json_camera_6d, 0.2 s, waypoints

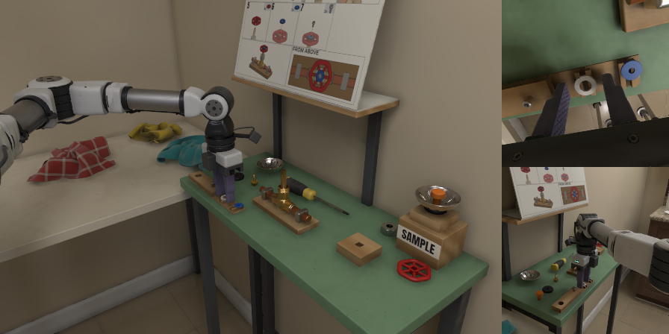R -63 64 959, 5 91 42, 56 32 -76, 38. Camera 485, -4 -90 -42
{"arm": {"position": [-0.063, 0.064, 0.959], "rotation": [0.826, -0.271, 0.495, 0.562, 0.323, -0.761], "gripper": 0.038}}

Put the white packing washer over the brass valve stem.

{"arm": {"position": [-0.063, 0.064, 0.959], "rotation": [0.826, -0.270, 0.495, 0.562, 0.323, -0.761], "gripper": 0.000}}
